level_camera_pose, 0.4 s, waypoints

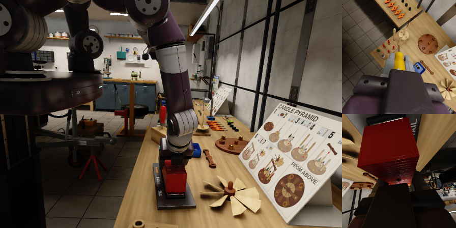R 19 310 629, -7 81 58, -99 1 -14, 62. L -18 4 1088, 47 78 41, 65 0 -76, 27. Base. Camera 386, 1 22 98, 100 -5 0
R505577407493581558401501486062 L495501522547578541565500424027 B500500500

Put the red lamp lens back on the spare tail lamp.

R505578407492581558401501486057 L495501522547578541565500424000
